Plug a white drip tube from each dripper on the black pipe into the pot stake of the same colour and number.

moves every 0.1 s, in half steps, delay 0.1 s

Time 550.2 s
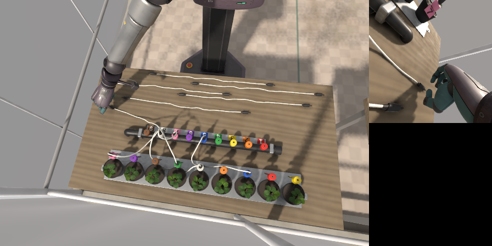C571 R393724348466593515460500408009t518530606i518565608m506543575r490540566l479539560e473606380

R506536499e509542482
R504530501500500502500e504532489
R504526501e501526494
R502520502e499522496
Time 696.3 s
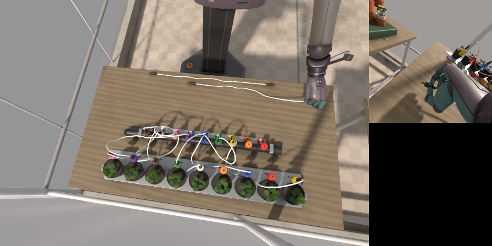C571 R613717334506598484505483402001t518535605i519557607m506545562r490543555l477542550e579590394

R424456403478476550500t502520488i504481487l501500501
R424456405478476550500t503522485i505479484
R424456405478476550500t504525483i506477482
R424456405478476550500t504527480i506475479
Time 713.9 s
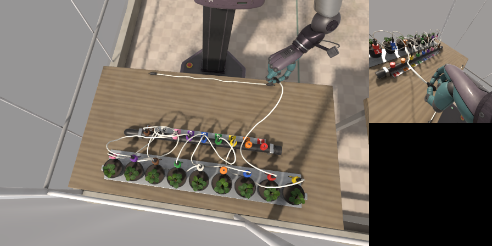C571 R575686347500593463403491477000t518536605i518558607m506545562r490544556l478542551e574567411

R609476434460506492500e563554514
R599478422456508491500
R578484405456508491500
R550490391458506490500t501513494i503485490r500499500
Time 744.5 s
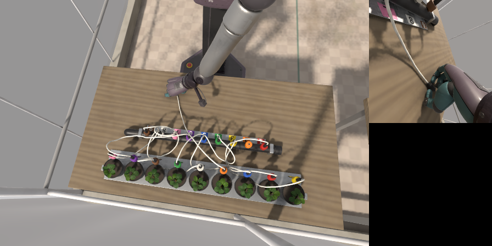C571 R470730365490593536404500473010t517529606i518564607m507544574r491540566l478540560e534600367

Rt500505500i500496501
hold
hold
Ri500496501
Rt500501501i500496501
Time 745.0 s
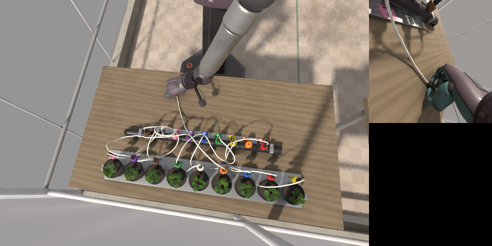C571 R470730365490593536404500473003t517534606i518560607m507544574r491540566l478540560e534600367

Rt500498501i500496501
Rt501503498i501496498
Rt502516490i503485490m500500498r500500498l501500498
Rt504527481i506478482m500500497r500500497
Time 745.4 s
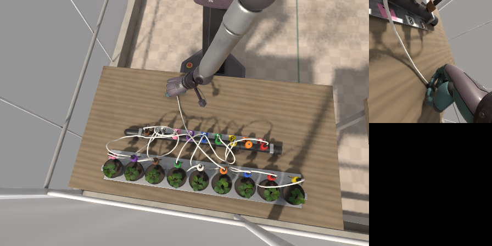C571 R470730365490593536404500473000t518536605i519558606m507544573r491540565l479540559e534600367

Rt504528480i506475480m500500497l501500497
Rt504527481i505474480m500500497r500500497
Rt504526482i506474480m500500497r500500497l500500498
Rm500500497l500500498
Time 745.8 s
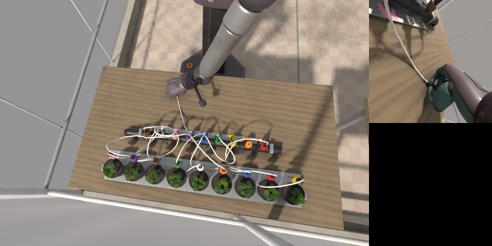C571 R470730365490593536404500473000t517538604i519559606m507544569r491540561l479540556e534600367

Rm500500497r499500497l500500498
hold
Rt505525482m500500497r500501497l500501498
hold
R500496502
R500484502i506473479m500501498r499501498l500501498
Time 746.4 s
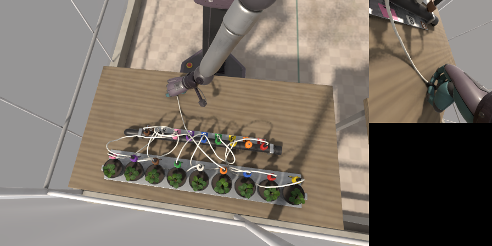C571 R470730365490593536404500473000t517538604i519559606m507544565r491541558l479541553e534600367

R500472500e504472510
R502462498t505522486i506475482m500501498e500466512
R507456491496500499500t504518489i505478485m500501498r500501498l500501498
R510450484488502498500t503514492i504482489m500501497
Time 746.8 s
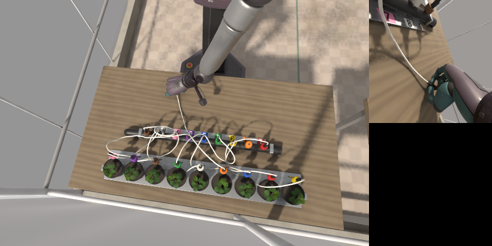C571 R471725364490593536404500473000t517538604i518558607m507545563r490541556l478542551e534594369

R516436475477502498500t502511495i503485492m500501498r500501499
R523418464469504497500t502511495i503486492m499500500r500502500
R531400453463504496500
R534390446459506494500e539410565
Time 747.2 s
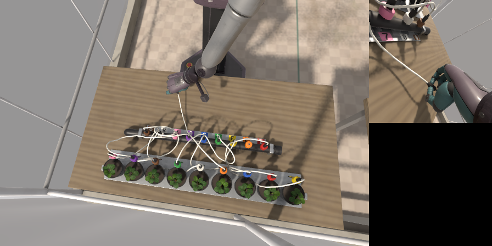C571 R474714359492597523403498475000t517537605i518558608m506546561r490543555l478542550e539582376

R536384444458506492500t502512494i503486491m500500501l500500501e540414573
R537384441456504493500e538420577
R539384441454504493500e539428579
R545388440452506493500e547440578
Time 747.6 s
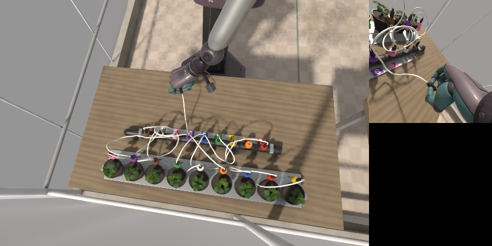C571 R481692346497600495402495479000t517536605i519558608m506546562r490544555l478542550e546567389

R553394441452506493500
R565404439448506494500
R579418439448506494500t503513493i503485490r500499501
R596436440450506494500t503516491i504482487m500499501
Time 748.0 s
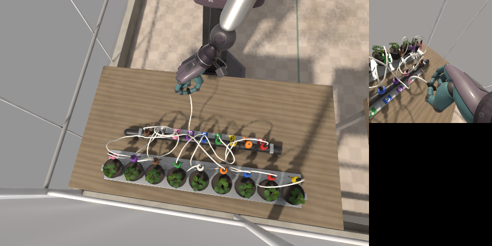C571 R492674334500594466401494484000t517536605i519558608m506546562r490544555l478542550e558562402

R610458442452506493500t504519488i505480484
R619482449454504493500t504522486i506478482
R626502452452504493500t503519489i505481486m500501499r500501499
R627518456450506492500t502514492i504484489l500500499
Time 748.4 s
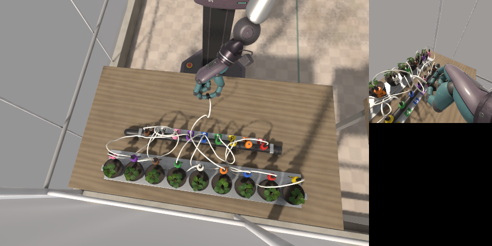C571 R513669323502581441401494489000t518537605i518557607m506545563r490543556l478542551e581574411

R619540459450506492500t501511494i503487491
R609564460452506493500t501511495l501500500
R594590465455504495500
R582606467457504495500e558706546
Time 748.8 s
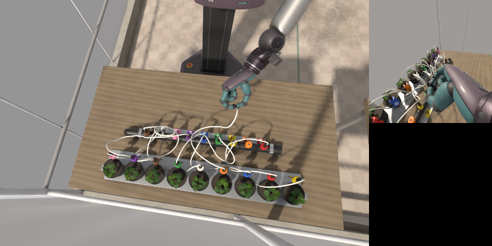C571 R533678315502561421400495494001t518536605i518557607m506546562r490544555l478542550e602605422

R569616465454504493500
R560616456454506493500e503668508
R544606443454506493500m500499501e482640476
R525584427461504494500e465606445
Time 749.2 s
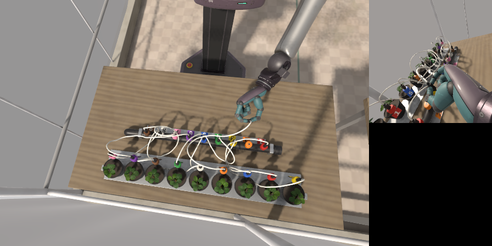C571 R543695308501540409400497497001t518536605i518557607m506546562r490544555l478542550e605637424

R509558426469502495500e462578439
R500536437481502497500t502515492i504484488r499500501e465554445
R500518460489500498500t503518490i505481486e476530461
R499506480e489510481
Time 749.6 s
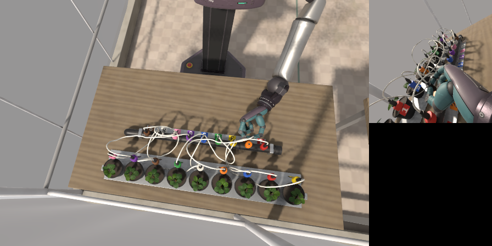C571 R545704296500524403400500500000t518536605i518557607m506545563r490544556l478542550e599648415

Rt502514494i503485490m500501499r500500499e497500494
Rt501512495i503487491
hold
Rm500500501
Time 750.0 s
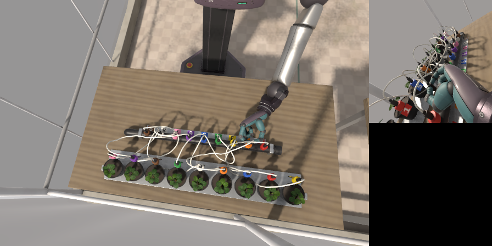C571 R546705294501523403400500499001t518536605i519557607m506546562r490544555l478542550e598648414

hold
hold
hold
hold
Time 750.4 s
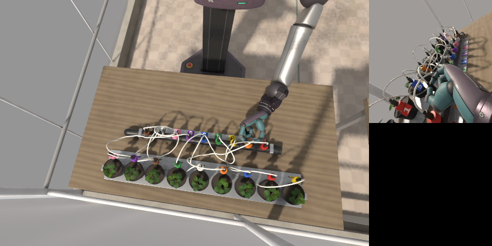C571 R546705294501523403400500499001t518536606i518557607m506546563r490544555l478542550e599648414

hold
Re498488490
Re497478482
R498500502
R496504503499500504500
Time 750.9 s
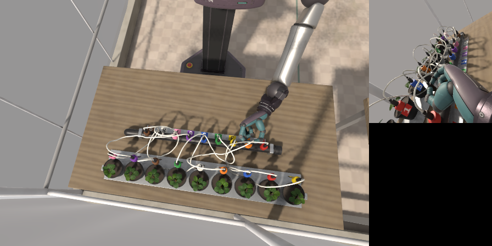C571 R546705294501523403400500499001t518536606i518557607m506546563r490544555l478542550e598645412

R494508503497500507500
R494510503495500509500
R494510503
R496510501
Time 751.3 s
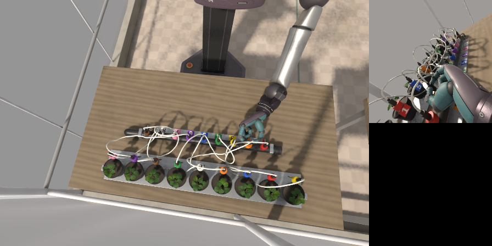C571 R545707294500521402400496499001t518536606i518557607m506546563r490544555l478542550e597648412

R496510503e494504489
R498510502e496496490
R499510504500500500500e496494486
R499508504e496494488
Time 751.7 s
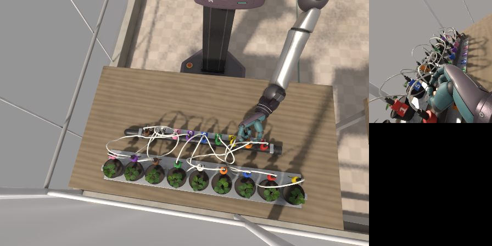C571 R545708294500521402400495499001t518536606i518557607m506546563r490544555l478542550e597648411

R499510504t502515492i504484488e497494492
R501508504t502518490i504481486e497498492
Rt502521487i505479483
Rt503524485i506477480
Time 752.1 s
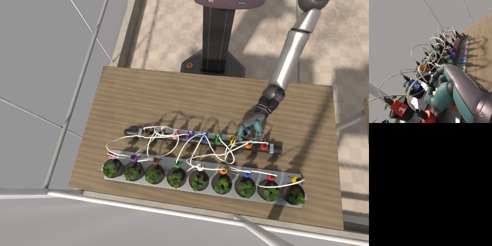C571 R545709294499521402400495499000t519536605i519557607m506546563r490544555l478542550e596647409

Rt503526482i506475477
Rt503527481i507474476
hold
hold
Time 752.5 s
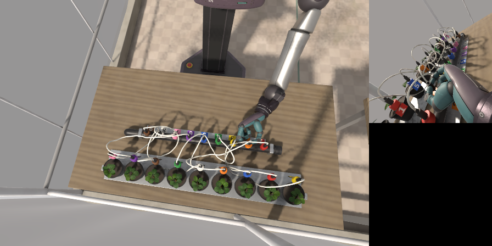C571 R544709294499521402400495500000t519537605i518558607m506546563r490544555l478542550e596647409

hold
R501504504500500500500e496484485
Re491468471
Re488456461
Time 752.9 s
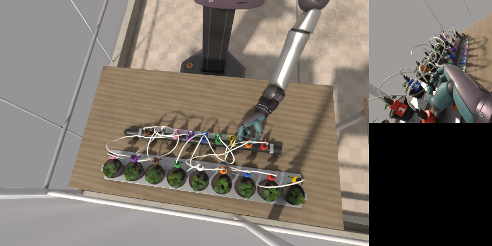C571 R545709294499520402400495500000t520537605i518558607m506546563r490544555l478542550e596645407

Re486458462
R503506504501500504500e485472466
R503508504501500508500e486486476
R503514504502500510500
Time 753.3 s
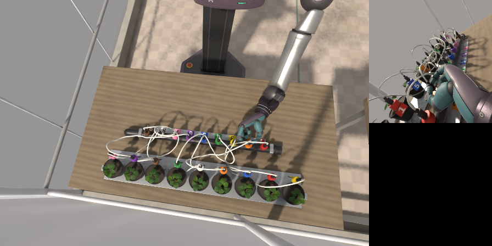C571 R545709294499520402400492500000t520538605i518558607m506546563r490544555l478542550e593639401

R505520503502502510500
R505526503502512510500
R504528501502526510500t501525482i507472475
R505528503503538506500t502525479i507473478
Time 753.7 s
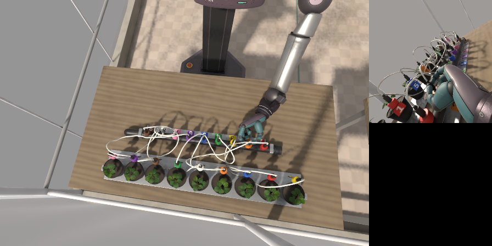C571 R545710294491520402401486506000t522539605i518559607m506546563r490544555l478542550e590640398

R504528501503544504500
R504526501502546502500
R504524501502544500500
R503520504502532498500t498523482
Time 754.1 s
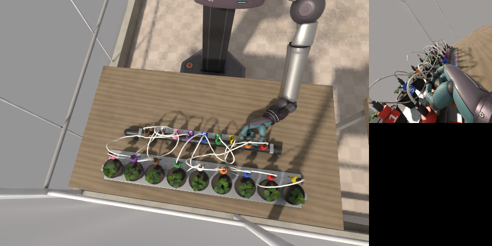C571 R544712294466520408406483531000t525541603i518561607m506546563r490544555l478542550e583643389

R500516502
hold
hold
hold
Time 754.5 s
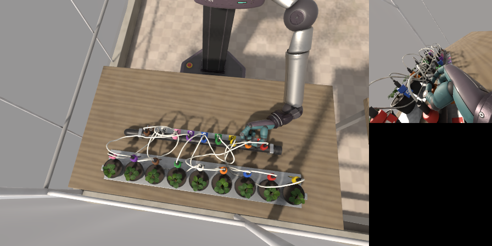C571 R544713294460520411409483538000t525541604i518561607m506546563r490544555l478542550e580645387

R500508502
R498502502
R498498502
R498494502
R498494502
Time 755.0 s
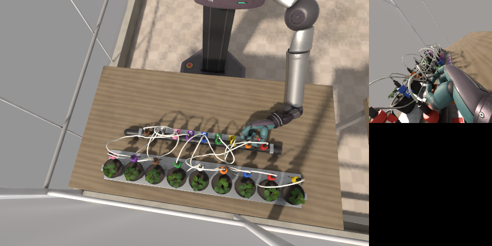C571 R544712294460521411409483537000t524541604i518561607m506546563r490544555l478542550e581644387

hold
Rt499521482i507472480
Rt498518486i505475484m501500499
Rt499519485i506474483
Rt499517488i505479487
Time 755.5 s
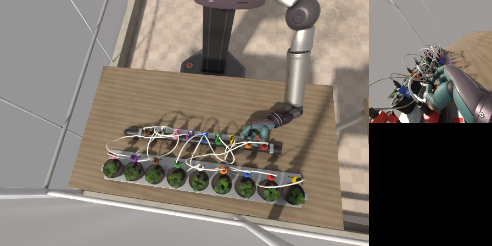C571 R544712294460521411409484538000t523540604i518560607m507546562r490544555l478542550e581643388

Rt500507496i502492496m499500501
R500500500t500500499i500501500m499500501
Rt500498500i499503500
R498500500t500495500i499505499
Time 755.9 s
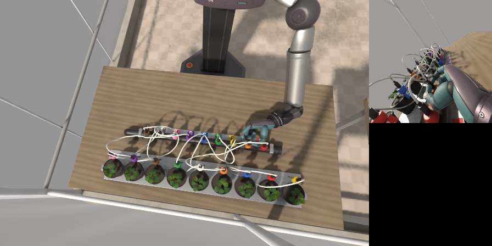C571 R544712294460521411409484538000t523539604i518562608m506546563r490544555l478542550e581643388

Rt497491501i499504499m500499505r500498504l500498503
Rt496491502i500504500m500499506l501497504
Rt496495502i500499501m500500506r500498507l500498504
Rt496497502m500500505r500499503
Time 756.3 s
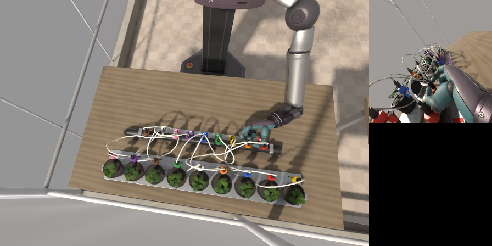C571 R544712294459521411409484538010t521531605i517567607m506545568r490542559l478540553e581643387

Rt495498501m500499505r500500502l500501504
R501500506r500500502
R507496519t495498501m500499503
R516488538r500500502e530482524
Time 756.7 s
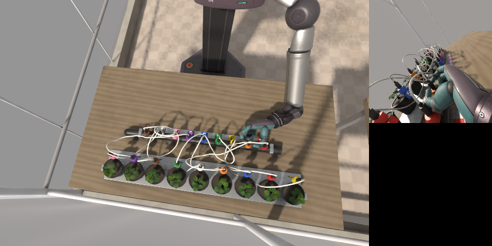C571 R544712294460521411409484538009t519530606i518565608m506543573r490541563l478540558e581642388

R525468559t495497501r500500502l500499501e549458539
R530448574t497497500
R528432591t501500500l501499501
R524426601t503501499r500499501
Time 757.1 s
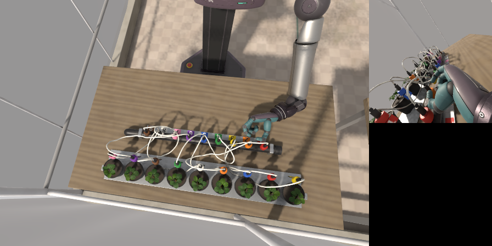C571 R549704306460521411409484537011t515528607i518565608m506543574r490541565l478539559e590632396

R521426608e552408573
R517428609
R514434601
R510442588
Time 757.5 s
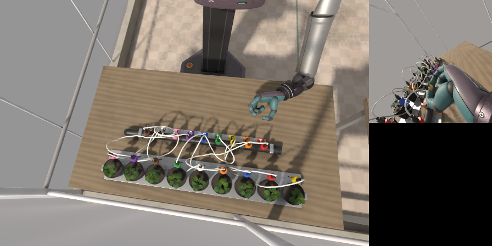C571 R553694322460521411409484537010t517529606i518565608m506543574r490540566l479539559e598616408

R507456568
R504470548
R502482528
hold
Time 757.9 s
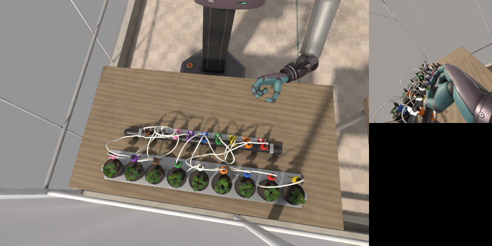C571 R554686333460521411409484537010t517529606i518565608m506543574r490540566l479539559e600608414

hold
hold
hold
hold
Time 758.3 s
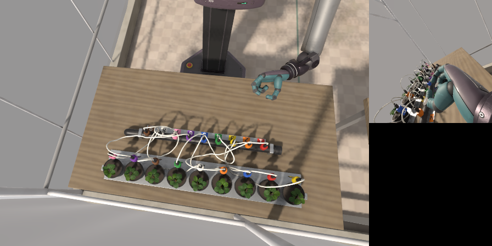C571 R554686334460521411409484538010t517529606i518565608m506543574r490540566l479539559e600607415

hold
hold
hold
hold
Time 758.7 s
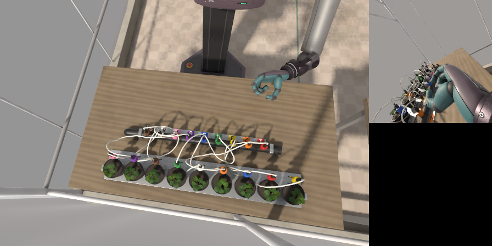C571 R554686334460521411409484538010t517529606i518565608m506543574r490540566l479539559e600608414

hold
hold
hold
hold
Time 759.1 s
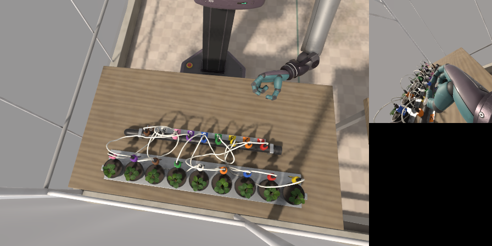C571 R554686334460521411409484538010t517529606i518565608m506543574r490540566l479539559e600608414

done
